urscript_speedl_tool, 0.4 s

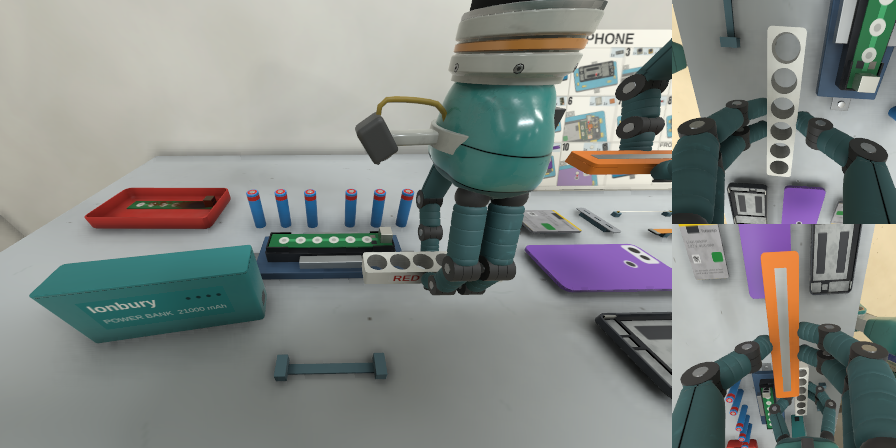R 262 66 176, -1 100 -1, 2 -1 -100, 18, tips 0 -18 145, 12 18 146, -12 18 146. L 97 161 149, 1 100 -3, -2 3 100, 19, tips 0 17 144, 12 -19 146, -12 -19 146. Base. Head 0 38. Camera 237, 0 62 79, 100 0 0

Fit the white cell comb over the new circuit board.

speedl(in_tool([0.000, 0.000, 0.000, 0.00, 0.00, 0.00]), a=5) # right
rq_move(247) # right
set_thumb([0.000, 0.000, 0.000]) # right
set_index([0.000, 0.000, 0.000]) # right
set_middle([0.000, 0.000, 0.000]) # right
speedl(in_tool([0.166, 0.115, -0.024, 0.00, 0.00, 0.00]), a=5) # left
rq_move(248) # left
set_thumb([0.000, 0.000, 0.000]) # left
set_index([0.000, 0.000, 0.000]) # left
set_middle([0.000, 0.000, 0.000]) # left
set_base([0.000, 0.000, 0.000])
set_head([0.00, 0.00])
